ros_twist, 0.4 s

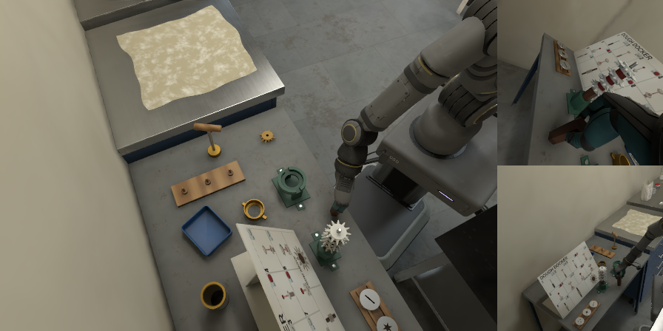R 383 -71 78, 0 0 -100, 89 45 0, 10, tips 13 22 105, 13 53 106, 6 37 58. Camera 741 7 888, -29 -37 -88, -72 70 -5

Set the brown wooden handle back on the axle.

twist: {linear: {x: 0.048, y: 0.021, z: 0.190}, angular: {x: 0.00, y: 0.00, z: 0.18}}
gripper: {position: 0.000}
thumb: {thumb_x: 0.000, thumb_y: 0.000, thumb_z: 0.000}
index: {index_x: 0.000, index_y: 0.000, index_z: 0.000}
middle: {middle_x: 0.000, middle_y: 0.000, middle_z: -0.004}
